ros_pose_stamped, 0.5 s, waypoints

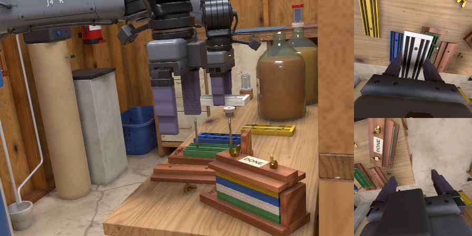R 262 -291 942, 0 0 -100, 0 -100 0, 94. L 211 123 869, 0 0 -100, -3 -100 0, 55. Base. Camera 495 -854 1111, -38 89 -27, 93 36 -10
right_pose: {position: {x: 0.2617, y: -0.2905, z: 0.9419}, orientation: {x: -1.000, y: 0.000, z: 0.000, w: 0.001}}
right_gripper: {position: 0.0940}
left_pose: {position: {x: 0.2115, y: 0.1232, z: 0.8693}, orientation: {x: 1.000, y: -0.017, z: -0.002, w: 0.000}}
left_gripper: {position: 0.0552}
base: {forward: 0.0000, left: 0.0000, turn_left: 0.000}

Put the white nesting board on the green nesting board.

right_pose: {position: {x: 0.2618, y: -0.2912, z: 0.9421}, orientation: {x: -1.000, y: 0.000, z: 0.000, w: 0.000}}
left_pose: {position: {x: 0.2088, y: 0.0610, z: 0.8536}, orientation: {x: 1.000, y: -0.017, z: -0.002, w: 0.000}}
left_gripper: {position: 0.0452}
base: {forward: -0.0001, left: 0.0000, turn_left: 0.000}
